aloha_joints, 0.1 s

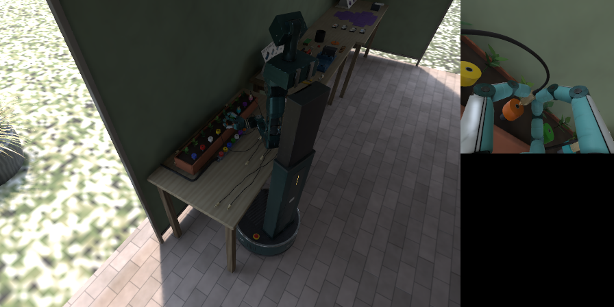R joints 28 -13 98 79 -84 -19, 467 36 976, 95 32 0, 30 -90 31, 8, tips 0 -20 138, 6 3 134, -8 5 134. Torso joints 762. Base. Camera -680 911 2154, 53 -43 -73, -63 -77 -1
[0.489, -0.225, 1.702, 1.378, -1.471, -0.326, 0.05, 0.000, -0.020, 0.138, 0.006, 0.003, 0.134, -0.008, 0.005, 0.134, 0.762, 0.000, 0.000, 0.000]

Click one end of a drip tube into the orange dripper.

[0.489, -0.220, 1.675, 1.375, -1.465, -0.352, 0.00, 0.000, 0.001, 0.124, -0.008, -0.005, 0.119, 0.007, -0.004, 0.119, 0.762, 0.000, 0.000, 0.000]
